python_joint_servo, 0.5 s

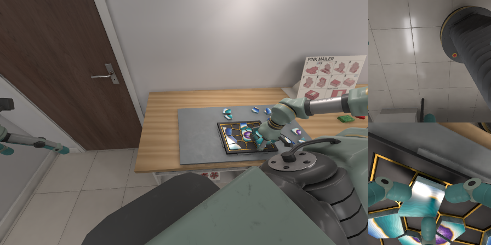R joints 38 107 -80 116 -112 55 122, 205 -566 38, 1 -2 -100, 55 83 -1, 40, tips 0 -30 134, 24 13 132, -24 12 132. L joints 106 49 -81 120 -116 129 -62, 395 220 316, 0 0 -100, 0 -100 0, 142, tips 0 82 147, 71 -41 147, -71 -41 147. Torso joints 428. Base. Head -31 48. Camera 92 -42 611, 57 -34 -75, -51 -86 0
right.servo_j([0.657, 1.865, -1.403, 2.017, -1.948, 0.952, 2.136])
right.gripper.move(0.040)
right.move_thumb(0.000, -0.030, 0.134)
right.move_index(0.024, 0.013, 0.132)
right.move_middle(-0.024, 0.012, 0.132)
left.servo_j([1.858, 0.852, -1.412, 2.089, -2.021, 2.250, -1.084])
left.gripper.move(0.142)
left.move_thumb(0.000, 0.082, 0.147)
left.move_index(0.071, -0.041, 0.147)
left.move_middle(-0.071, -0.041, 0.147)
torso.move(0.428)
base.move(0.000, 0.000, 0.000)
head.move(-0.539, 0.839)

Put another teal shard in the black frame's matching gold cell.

right.servo_j([0.654, 1.851, -1.422, 2.007, -1.958, 0.923, 2.158])
right.gripper.move(0.038)
right.move_thumb(0.000, -0.029, 0.133)
right.move_index(0.025, 0.012, 0.132)
head.move(-0.537, 0.838)
